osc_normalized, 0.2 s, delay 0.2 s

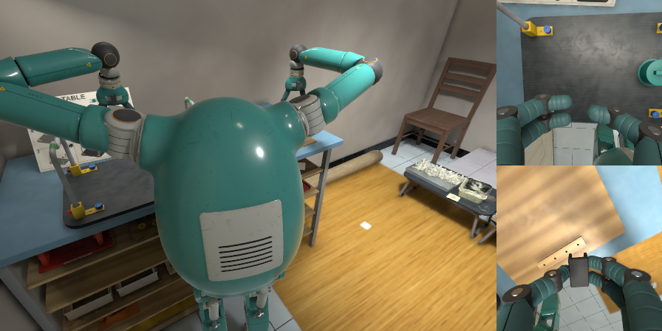R 450 -385 1038, 1 0 -100, -15 -99 0, 18, tips 0 -18 144, 12 17 146, -12 17 146. L 307 314 1098, 14 13 -98, 24 -97 -10, 18, tips 0 18 129, 12 -17 131, -12 -17 131. Base. Camera -604 87 1466, 82 -20 -54, -25 -97 -1

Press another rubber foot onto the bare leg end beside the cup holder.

[-0.056, 0.199, 0.226, 0.002, 0.002, -0.241, 0.96, 0.000, 0.000, 0.000, 0.000, 0.000, 0.000, 0.000, 0.000, 0.000, 0.000, 0.000, 0.000, 0.000, 0.000, 0.000, 0.72, 0.000, 0.000, 0.000, 0.000, 0.000, 0.000, 0.000, 0.000, 0.000, 0.000, 0.000, 0.000]
